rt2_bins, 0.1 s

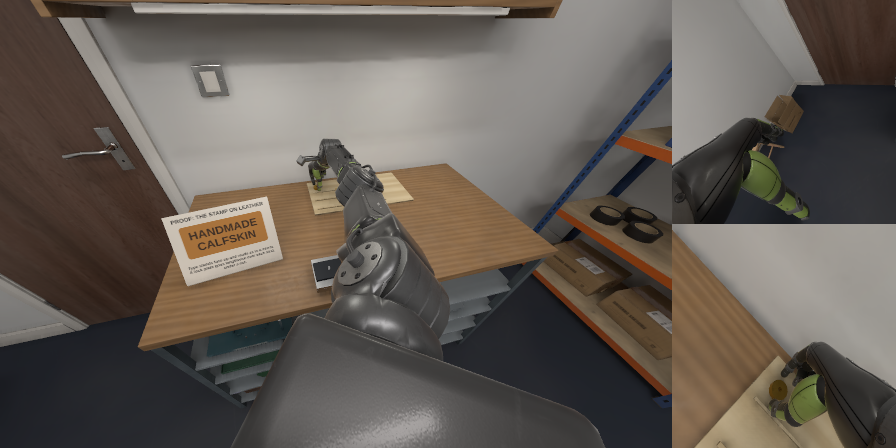R 402 -809 23, 1 0 -100, 75 -66 1, 22, tips 15 21 124, 15 73 126, 7 44 74, -10 40 66, -22 39 59. L 349 351 345, 0 0 -100, -100 0 0, 96, tips 15 12 123, 21 -106 124, 4 -106 125, -13 -107 122, -28 -104 102. Base. Head -70 42. Camera 49 -79 536, 25 -69 -67, -94 -34 0

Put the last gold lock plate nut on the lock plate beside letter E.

0 128 128 128 127 127 128 215 128 130 128 128 126 128 128 128 128 128 128 128 128 128 128 128 128 128 128 128 128 0 128 128 128 128 128 128 128 128 128 128 128 128 128 128 128 128 128 128 128 128
